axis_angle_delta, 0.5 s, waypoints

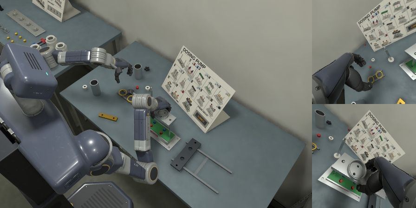R 503 -117 1048, 0 -2 -100, 100 2 0, 51, tips 15 14 125, 21 80 126, 4 80 126, -12 81 122, -27 79 109. L 519 137 1113, -1 0 -100, -100 2 1, 62, tips 15 -8 125, 24 -85 125, 7 -85 125, -10 -41 66, -22 -39 59. Base. Camera -69 -629 2123, 45 41 -79, 67 -74 0

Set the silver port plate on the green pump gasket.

right position: 0.0 -0.1 -0.7; rotation: 0.71 0.70 0.00 1.8; gripper: 3.6; thumb: 0.0 4.2 -1.4; index: -0.1 -2.3 -0.4; middle: 0.1 -1.4 -0.4; ring: 0.1 -0.5 -0.1; little: 0.0 -0.4 0.0
left position: -0.1 0.0 0.1; rotation: 0.24 -0.97 -0.02 0.1; gripper: 6.1; thumb: 0.0 0.0 0.0; index: 0.0 0.0 0.0; middle: 0.0 0.0 0.0; ring: 0.0 0.0 0.0; little: 0.0 0.0 0.0
base: 0.0 0.0 0.0
